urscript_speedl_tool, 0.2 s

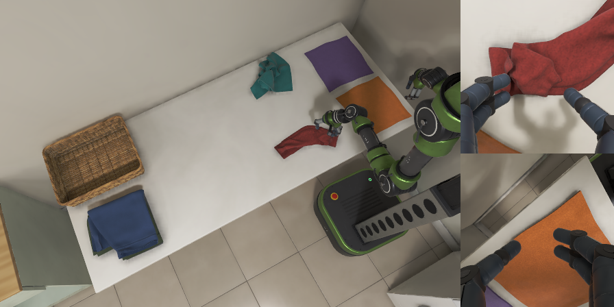R 850 1458 885, 0 100 0, -11 0 -99, 39, tips 0 -28 145, 12 27 147, -12 27 147. L 422 1483 692, -2 100 1, -93 -3 37, 64, tips 0 41 145, 12 -40 146, -12 -40 146. Base. Camera 1560, -3 93 36, 100 3 0

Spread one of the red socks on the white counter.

speedl(in_tool([0.000, 0.000, 0.000, 0.00, 0.00, 0.00]), a=5) # right
rq_move(176) # right
set_thumb([0.000, 0.000, 0.000]) # right
set_index([0.000, 0.000, 0.000]) # right
set_middle([0.000, 0.000, 0.000]) # right
speedl(in_tool([0.036, 0.081, -0.003, 0.00, 0.01, -0.33]), a=5) # left
rq_move(172) # left
set_thumb([0.000, -0.040, 0.000]) # left
set_index([0.000, 0.040, 0.000]) # left
set_middle([0.000, 0.040, 0.000]) # left
set_base([0.000, 0.000, 0.00])
